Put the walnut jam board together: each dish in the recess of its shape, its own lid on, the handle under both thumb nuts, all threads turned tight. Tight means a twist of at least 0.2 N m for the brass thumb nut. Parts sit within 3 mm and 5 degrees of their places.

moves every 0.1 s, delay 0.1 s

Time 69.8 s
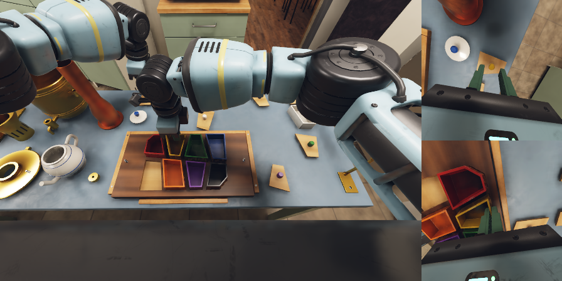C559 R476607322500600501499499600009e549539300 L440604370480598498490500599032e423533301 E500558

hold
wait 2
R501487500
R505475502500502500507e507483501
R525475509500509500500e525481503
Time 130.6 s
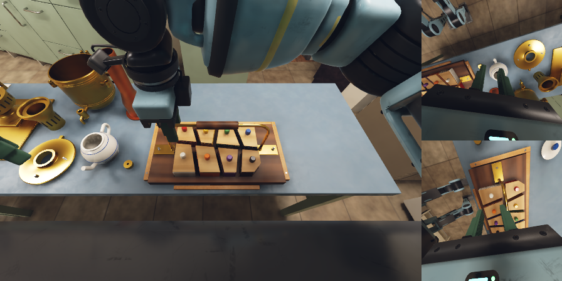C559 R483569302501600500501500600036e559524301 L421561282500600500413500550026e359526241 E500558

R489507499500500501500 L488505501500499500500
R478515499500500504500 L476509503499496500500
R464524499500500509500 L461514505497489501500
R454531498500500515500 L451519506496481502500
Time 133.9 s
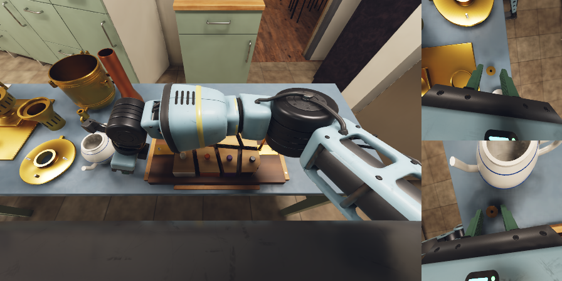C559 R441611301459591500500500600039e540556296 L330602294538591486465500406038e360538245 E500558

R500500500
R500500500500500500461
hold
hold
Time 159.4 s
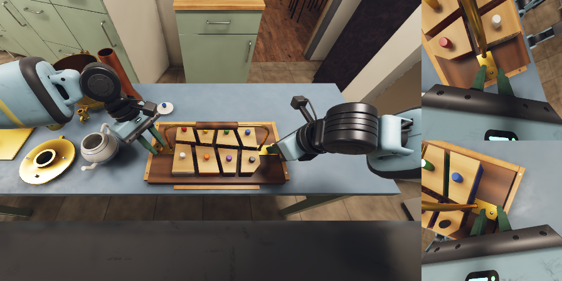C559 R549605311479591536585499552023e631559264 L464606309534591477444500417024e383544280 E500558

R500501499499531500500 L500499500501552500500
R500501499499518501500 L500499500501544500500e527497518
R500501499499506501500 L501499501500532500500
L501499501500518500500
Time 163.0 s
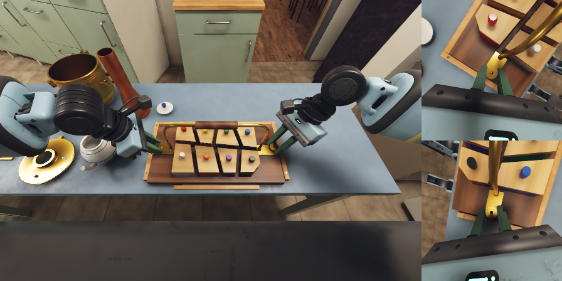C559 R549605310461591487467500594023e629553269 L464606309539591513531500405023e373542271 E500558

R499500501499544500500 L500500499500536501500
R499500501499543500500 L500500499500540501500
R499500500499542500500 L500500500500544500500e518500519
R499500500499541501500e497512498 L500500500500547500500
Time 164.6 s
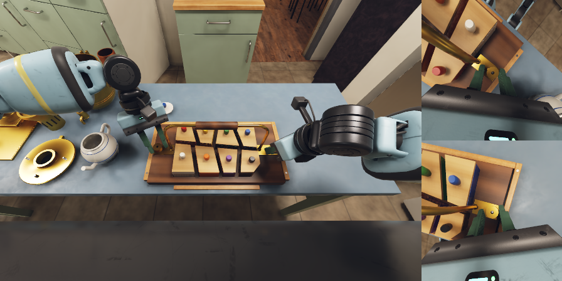C559 R549605311479591535586500551031e632558263 L464606309522591465415500448031e389543285 E500558

R500500500501457500500 L500500502500450500500
R500500499501458500500 L500499501500452500500
R499500499500457500500 L500500501500455500500
R500500499500456500500 L500501501500459500500e487496486
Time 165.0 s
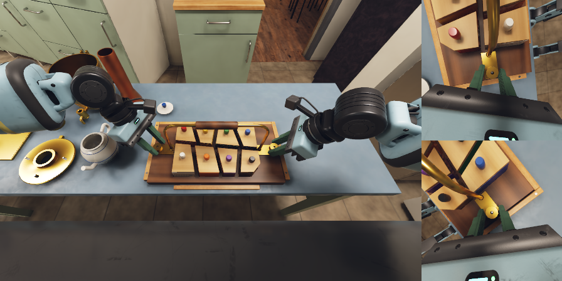C559 R549605311462591516539500592031e635554260 L464606309539591489472500404031e378542275 E500558

R500501500501454500500 L500501501500463500500
R500501500501451500500e484501522 L500500501500465500500
R500500499501448500500 L499500501500466500500
R501500499501445500500 L499500501501464500500
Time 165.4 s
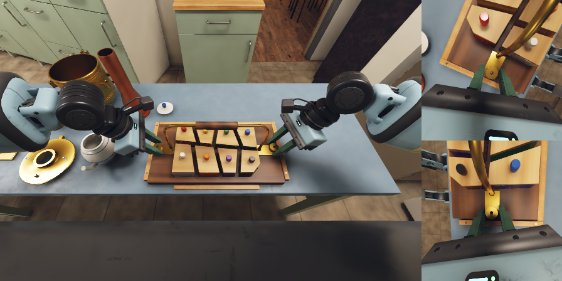C559 R549605310461591488471500596031e630555268 L464606309539591512528500404031e374542271 E500558

R501500499500443500500e471496532 L499500501501462500500
R501501499500443500500 L500500501500461499500
R501500500501448500500e471495526 L500500501500458499500
R501500500500458500500 L499500501500455500500e519518518
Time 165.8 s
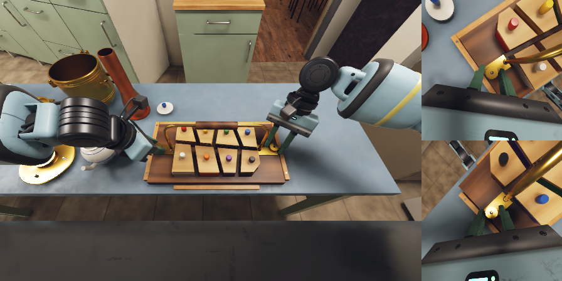C559 R549605310482591463410500543031e618554280 L464606310527591530574500433031e375544273 E500558

R501500500500472500500 L499500500500456500500
R501501500500487500500 L499500500501463499500
R500500500501501500469 L500500500501478500469
R500500500501517500500 L500500500500503500500
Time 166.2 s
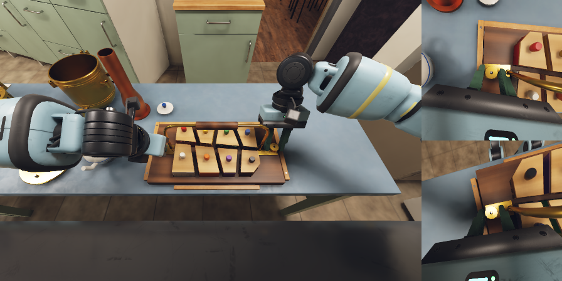C559 R549605310500591458400500500031e611553286 L463606310505591541599500488031e384551280 E500558

R499500500500532500500 L501500500499524500500
R499500500500545500500e525500480 L501501500499538500500e478488481
R498500500500553500500 L501501499500544500500
R498500500499556500500 L501501499500544500500
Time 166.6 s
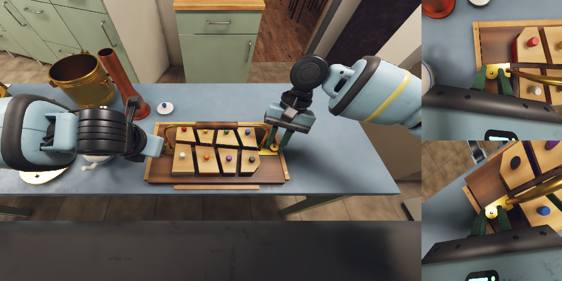C559 R549605310487591462406500533024e618554281 L463606310512591539596500471024e380549276 E500558

R499500501499557500500e529498470 L501501499500542501500
R499500501499553500500 L501501499500537501500
R500500501499549500500 L500501499500534501500e498492498
R500500501499547500500 L500501499500533501500
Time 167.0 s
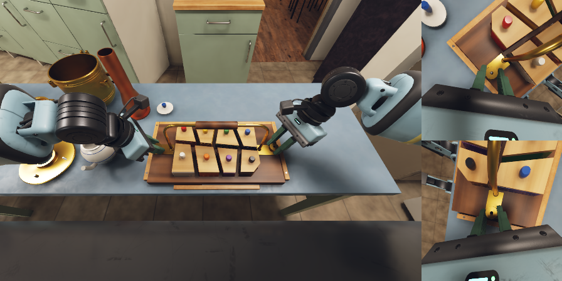C559 R549605310463591484461500592023e630553268 L464606310533591525560500420024e374545270 E500558

R500500500499544500500 L500500499500533500500
R500500500499542500500 L500500499499535501500
R500500500499542500500e503507493 L500500499500538501500
R500500500498541501500e497514498 L500500500500541500500
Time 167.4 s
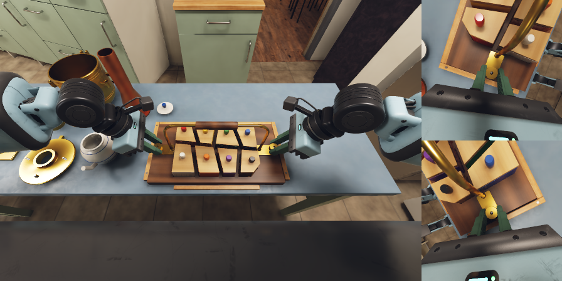C559 R549605311462591516536499593023e635553261 L464606309541591503507500400024e374544272 E500558

R500500499498542501500 L500500500500545500500
R500500499498544500500 L500500500501548500500e522501522
R500500499498545500500 L500500500501549500500
R500500499499542500500 L500500500501550500500
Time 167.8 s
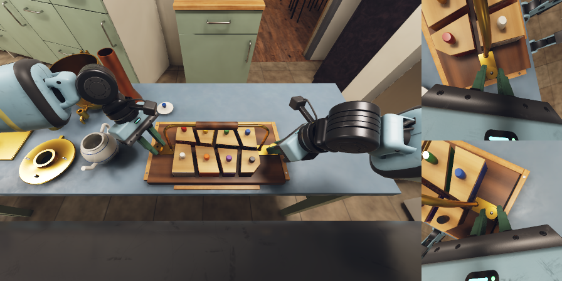C559 R549605311476591534580499560023e632558263 L464606309536591480453500412024e381544279 E500558

R500500499499536501500 L500500501501552500500e531499524
R500500499499526501500 L500499501501549500500
R500500499499513500500 L501499502501539500500
L501499502501527500500
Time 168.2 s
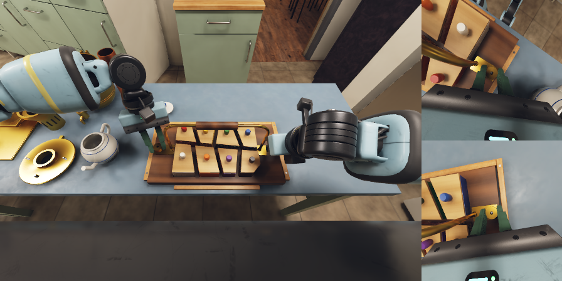C559 R550605311499591542600499503023e625564270 L463606308510591460403500476024e394544289 E500558

L502499502501513499500
hold
hold
R499500499499487501510 L502499501501487500510e494497497
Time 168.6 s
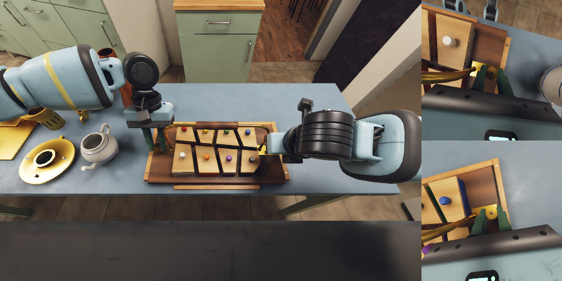C559 R550605311501591542600499500023e624565270 L463606308500591459400500501024e398545291 E500558

R498500499500473501508 L503499501501473500507
R499500500500462500500 L502500501501461500500
R499500499500456500500e521480481 L500501501501453500500e471501480
R500500500500455500500 L500501501500449499500
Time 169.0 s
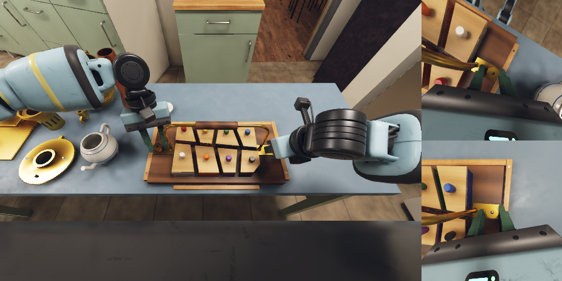C559 R549605311489591540597500526031e629561265 L464606308510591460403500475031e392545288 E500558

R500500500501456501500 L500500501500449499500e470498475
R500500500501457501500 L500500502500450500500
R500499500501458500500 L500500502500452500500
R500500500500457500500 L500501501500455500500
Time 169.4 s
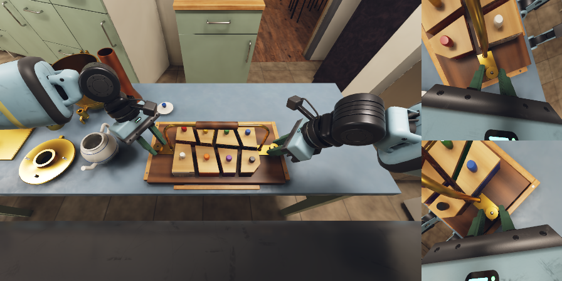C559 R549605311467591525560500580031e635555260 L464606309534591478446500416031e380544278 E500558

R500500499500457500500e493497512 L500500501500459500500e487495486
R500500499501455500500 L500500501500462500500
R500500499501451500500 L500500501500464500500
R500501499501448500500 L499501501500465500500
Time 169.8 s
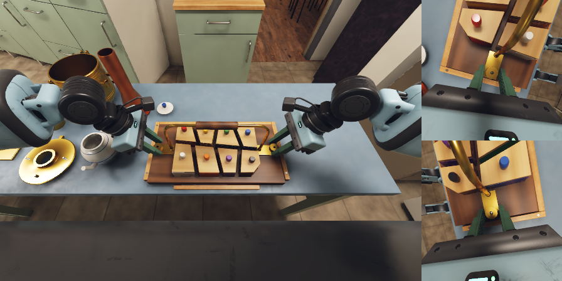C559 R549605310459591497492500600031e632554265 L464606309540591506515500401031e374543271 E500558

R500501499501444500500e474501530 L499500501500464500500
R501501499501442500500 L499500501500462500500
R501500499500442500500e469495531 L500500501501460500500
R501500499500446500500 L500500501501457500500
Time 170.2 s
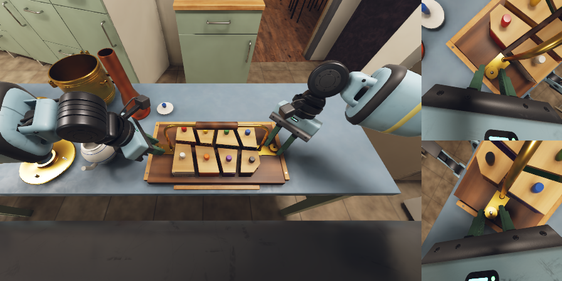C559 R549605310474591468422500563031e621556277 L464606310531592525563500422031e374545271 E500558

R501500500501457500500 L499500501500454499500e519520517
R501500500501471500500 L499500500500455499500
R501500500500486500500 L499500500501463500500
R500500501500501500469e501496500 L500499500501479500469
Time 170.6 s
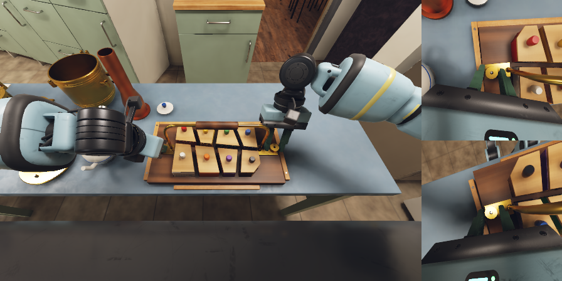C559 R549605309498591459400500503031e612554285 L463606310510592539597500476031e382551278 E500558

R500501500500517500500 L500500500500503500500
R499500500500532500500 L501501499499524500500
R498500500500545500500 L501501499499538500500
R498500500500553500500e529500475 L501501499499544500500e477486479
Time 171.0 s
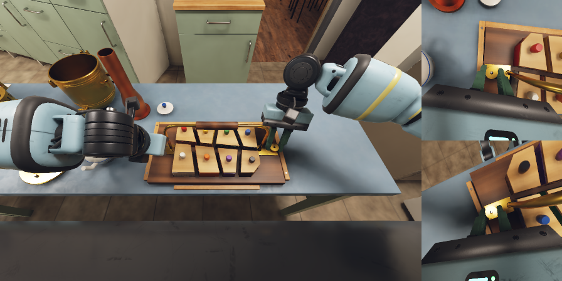C559 R549605310493591460401500517024e615554283 L463606310506591541599500484024e382552278 E500558

R498500501500556500500 L501501499499544500500
R498500501499556500500 L501501499500541500500
R498499501499554500500 L501501499500537500500
R498499501499550500500e520495476 L500501499500534501500
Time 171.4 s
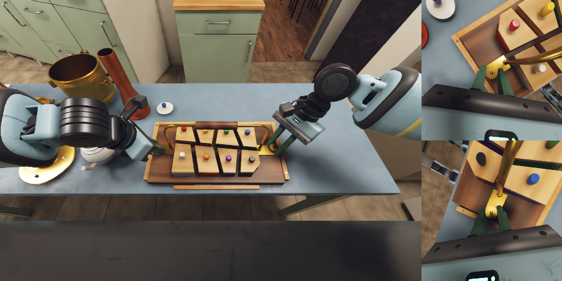C559 R549605310464591481451500587023e627554271 L464606310531591527565500424024e374547271 E500558

R499499501499546500500 L500501499500533501500
R499499501499544501500 L500501499500534500500e503494504
R499499501499543501500 L500501499500536500500
R499499500499542501500e502508493 L500500499500538501500
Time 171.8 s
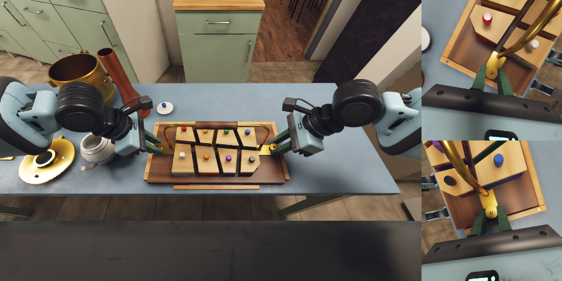C559 R549605311460591509520499598023e634553262 L464606309540591509521500402024e374545270 E500558

R499500500499541500500e497517498 L500500499500541501500
R499500500498542500500 L500500499500545500500
R499500500498544501500 L500500500500548500500
R499500500499545501500 L500500500500549500500
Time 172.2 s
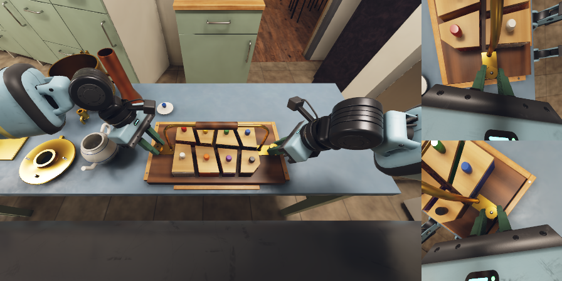C559 R549605311473591531574499567023e633558261 L464606309538591484461500408024e379546276 E500558

R500500500499543501500 L500500500501550500500e529499525
R500500500499535501500 L500500501501551500500
R499500500499526501500 L500500501501549500500
R499500500499513501500 L501500501501539500500e524496516
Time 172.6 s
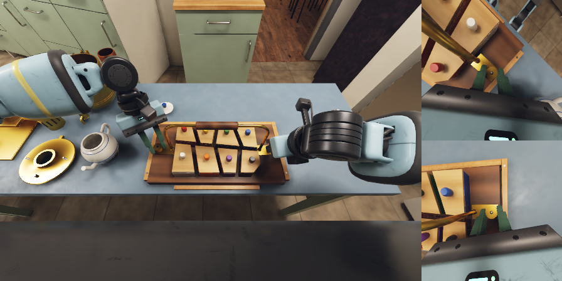C559 R550605311496591541599499512023e626564268 L463606308517591462409500459024e391546286 E500558

R499500500499499501510 L501499502501522500510
R499500500500484501508 L502500502501497500507
R499500500500470500500e518485485 L502500501501474500500
R499500499500460500500 L500501500501459500500
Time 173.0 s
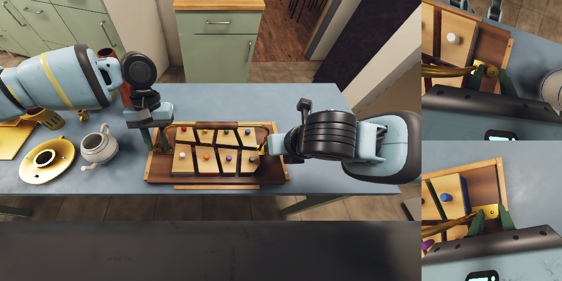C559 R549605311498591541600500506033e625565268 L463606309503591459400500494034e397545290 E500558

R499500499500456500500e522479481 L500500501501452500500
R500500500500455501500 L500500501500449500500
R500500500500457501500 L501500501500449500500e472498476
R500499500501458501500 L500501502500450500500
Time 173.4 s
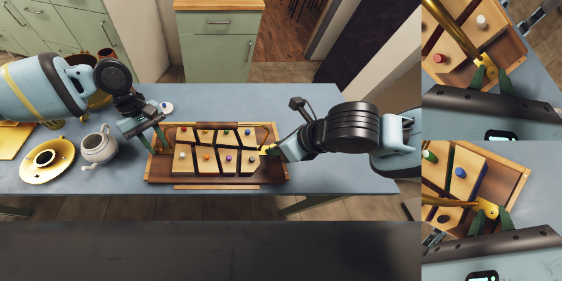C559 R549605311476591533580499560031e634557261 L464606309525592469422500437031e385546282 E500558

R499499500501458500500 L500500502500452500500
R500500500501457500500 L500500501500456499500
R500501499500456500500 L500500501501460499500e489497487
R500500499500454500500 L499500501500464500500
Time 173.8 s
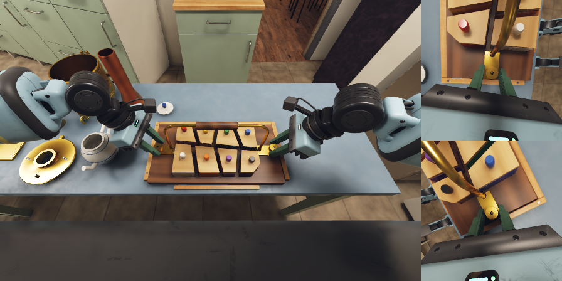C559 R549605311460591508520500598031e634555262 L464606309541591497492500400031e376546273 E500558

R500500499501450500500e482502524 L499500502500465500500
R500500499501446500500 L499500501500465500500
R501501499501444500500e473500531 L499500501500464500500
R501501499501443500500e471496531 L499500501500462500500
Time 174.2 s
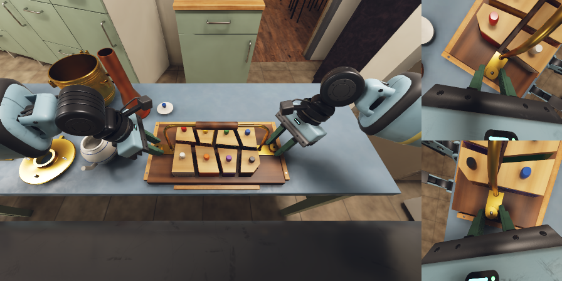C559 R549605310465591479449500586031e627556271 L464606310536591518543501410031e373545270 E500558

R501500500501442500500e468493531 L500500501500459499500
R501500500500449500500 L500500501500457499500
R501501500500461500500 L499500500500455500500
R501501500500476500500 L499500500501458500500
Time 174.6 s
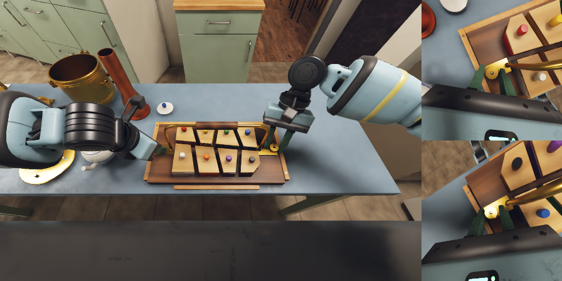C559 R549605310488591461404500529031e614554284 L464606310523591533582500442031e377548274 E500558

R501500500500490500500 L500500500501465500500e521508519
R500500500501505500469 L500500500500484500469
R500500500501520500500 L500500500500508500500
R499500500500535500500e519499486 L500501500499527500500
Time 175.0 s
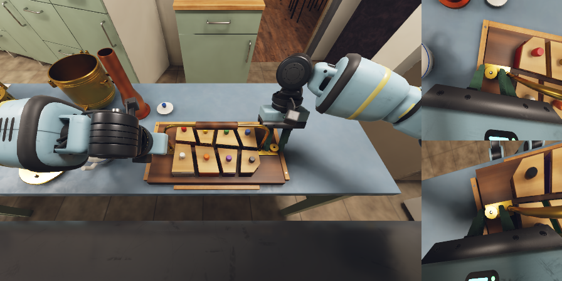C559 R549605310499591459400500503026e611554285 L463606310502591541600500494030e385552281 E500558

R498500500500547500500 L501501499499539500500
R498499500499554500500 L501501499499544500500
R498499500499557500500e531499470 L501501499500544500500e483487483
R498499501499555500500 L501501499500541500500
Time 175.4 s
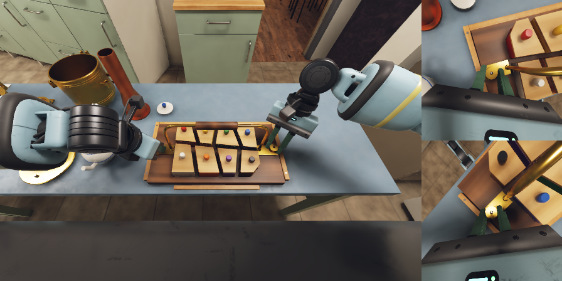C559 R549605310474591469423500563023e622555277 L464606310522591534584500445025e377549273 E500558

R498499501499552500500 L500501499500537501500
R498499501499549500500 L500501499500534501500
R498499501499547500500 L500501499500533500500
R499499500499545501500e509496486 L500501500500534500500
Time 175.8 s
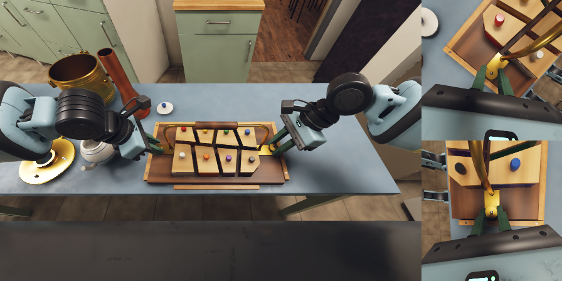C559 R549605310460591493481499598023e632554265 L464606310536591520548500412025e373545270 E500558

R499499500499542501500e505502490 L500501500500535501500
R499499500499541501500 L499500500500538501500
R499499500498542501500e495515500 L499500500500542501500
R499499500498542501500 L499500500500546500500
